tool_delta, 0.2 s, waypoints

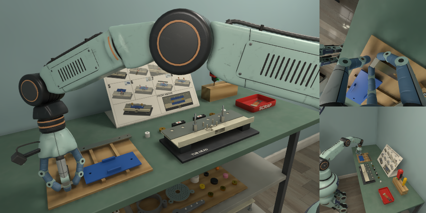R -256 393 442, 9 98 -18, -46 20 86, 23, tips 0 -14 143, 21 8 146, -20 8 146. Base. Camera 422, -2 39 92, 100 4 0

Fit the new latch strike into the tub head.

R501503499499500499483t500503498i487497494m513496494 B501500500
